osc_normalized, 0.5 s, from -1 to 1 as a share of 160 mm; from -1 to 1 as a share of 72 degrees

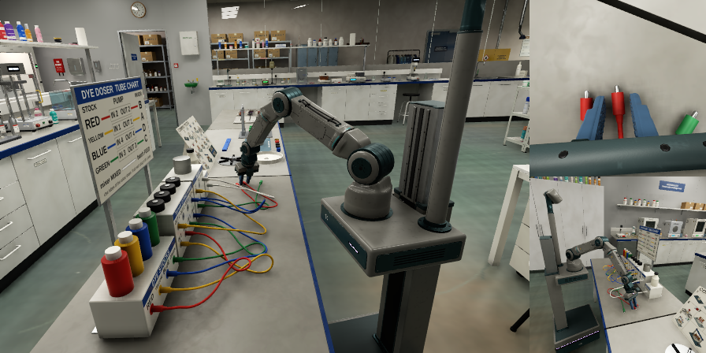R 371 -631 18, 11 -41 -91, -96 -27 0, 28. Base. Camera 581 835 599, -20 -91 -35, -97 22 -3

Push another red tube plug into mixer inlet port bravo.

[-0.003, 0.001, -0.010, 0.001, 0.000, 0.006, 0.88, 0.000, 0.000, 0.000]
